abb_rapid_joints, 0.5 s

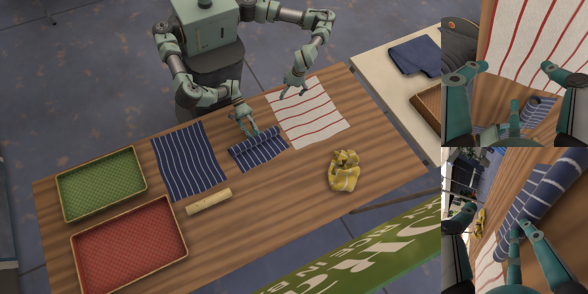R joints 96 8 -124 116 54 -109 -20, 572 5 66, 90 6 -42, -42 -3 -91, 57, tips 0 -76 147, 12 12 155, -15 8 156. L joints 95 52 -85 110 -125 120 68, 463 265 119, 0 0 -100, 65 76 0, 99, tips 0 58 147, 50 -29 147, -50 -29 147. Torso joints 252. Base. Camera 991 -363 1203, -34 16 -93, 41 91 1
T_ROB_R: MoveAbsJ [96.1,7.5,-123.7,116.3,54.2,-108.6,-20.0], vmax, fine, tool0;
T_ROB_R: g_MoveTo 57.4;
T_ROB_R: Set_thumb [0.0,-76.3,146.7];
T_ROB_R: Set_index [12.2,12.1,155.3];
T_ROB_R: Set_middle [-14.6,8.0,155.6];
T_ROB_L: MoveAbsJ [94.6,51.6,-84.8,109.9,-125.2,119.7,67.8], vmax, fine, tool0;
T_ROB_L: g_MoveTo 99.4;
T_ROB_L: Set_thumb [0.0,57.8,146.8];
T_ROB_L: Set_index [50.2,-28.6,147.0];
T_ROB_L: Set_middle [-49.9,-28.7,146.7];
Set_torso [252.2];
Set_base [0.0,0.0,0.0];

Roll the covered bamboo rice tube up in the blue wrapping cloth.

T_ROB_R: MoveAbsJ [95.6,7.4,-124.0,115.9,53.6,-108.5,-19.9], vmax, fine, tool0;
T_ROB_R: g_MoveTo 57.5;
T_ROB_R: Set_thumb [0.0,-75.8,146.9];
T_ROB_R: Set_index [12.4,12.4,155.4];
T_ROB_R: Set_middle [-14.9,8.2,155.6];
T_ROB_L: g_MoveTo 100.0;
T_ROB_L: Set_thumb [0.0,58.0,146.8];
T_ROB_L: Set_index [50.6,-28.7,147.0];
T_ROB_L: Set_middle [-50.3,-28.8,146.7];
Set_base [0.1,0.0,0.0];
